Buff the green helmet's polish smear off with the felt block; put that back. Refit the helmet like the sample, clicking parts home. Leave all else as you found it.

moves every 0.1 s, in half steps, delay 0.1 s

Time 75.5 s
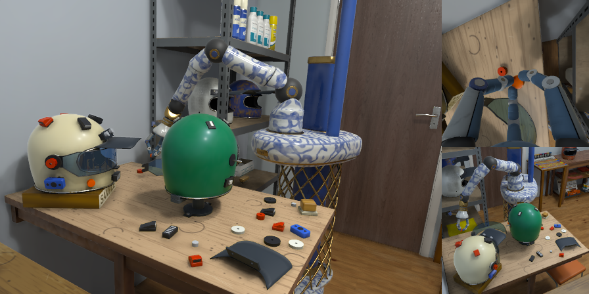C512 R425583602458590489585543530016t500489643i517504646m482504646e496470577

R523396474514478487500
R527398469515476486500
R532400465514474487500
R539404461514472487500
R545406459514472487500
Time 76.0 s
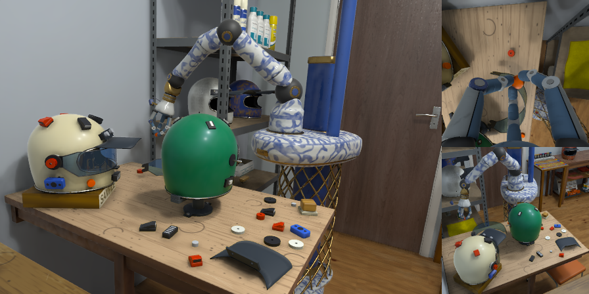C512 R432557594469595493580530552016t500489643i517504646m482504646e507454564

R548412453513470490500
R551416449513468490500
R557422448513468490500
R561426447512468492500
R564430443512466492500
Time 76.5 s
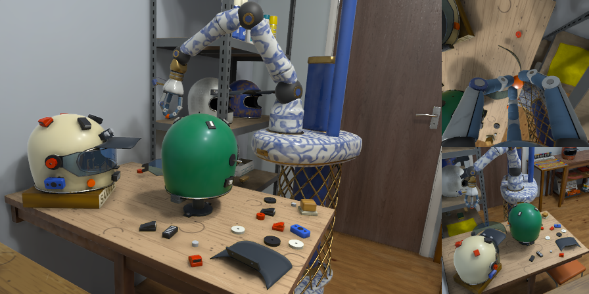C512 R446535582478598498564516575016t500489643i517504646m482504646e525439555

R568436439512464492500
R570442438511464495500
R574448436512462497500
R576452433513460498500
R577458430513458498500
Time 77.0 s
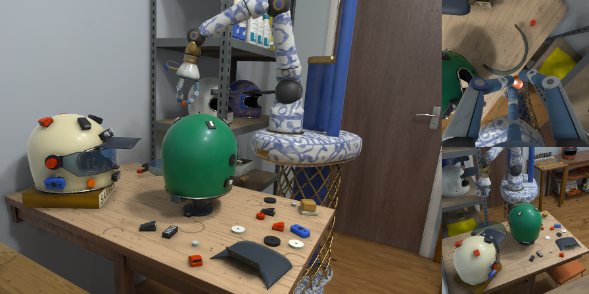C512 R465519566481598502536505593016t500489643i517504646m482504646e549427558

R582466430511458499500
R582474430512456501500
R583480427513454505500
R583486427514454507500
R583494427515452508500
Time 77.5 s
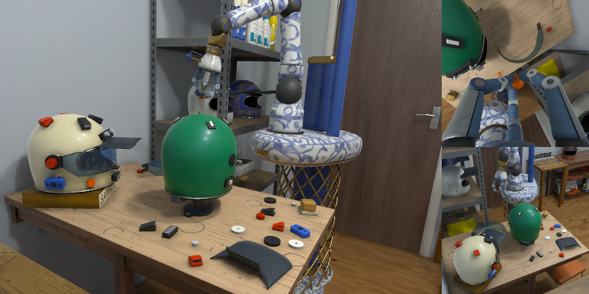C512 R487511547476597506497493600016t500489643i517504646m482504646e565422582

R583500427517450512500e506506537
R581510428519450513500e501504517
R576518433519452513500e499500494
R571526435520452515500
R566532440522454518500
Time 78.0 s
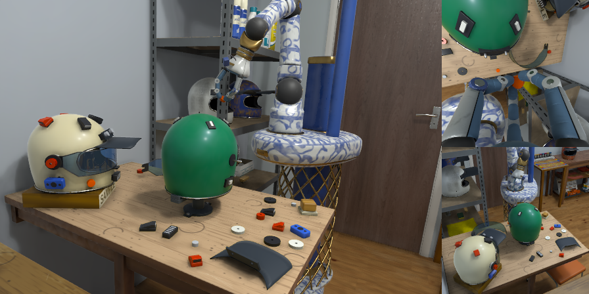C512 R507513529461592508456473586016t500489643i517504646m482504646e567423590

R562540444525454519500
R557546448526456518500
R548554453527458520500
R544560457530460521500
R537564460533462522500
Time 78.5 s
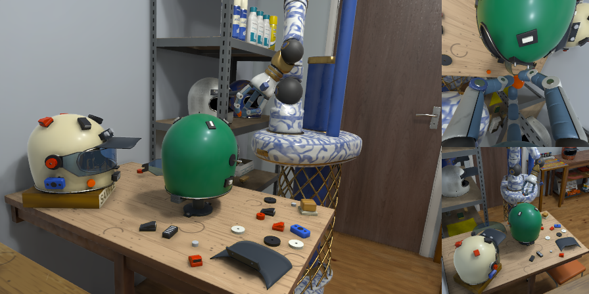C512 R522525515440579510436445553016t500489643i517504646m482504646e570422572

R532568465534464524500
R527574469535466523500
R520580473538468524500e556560367
R513584476540470523500
R508588480541474525500
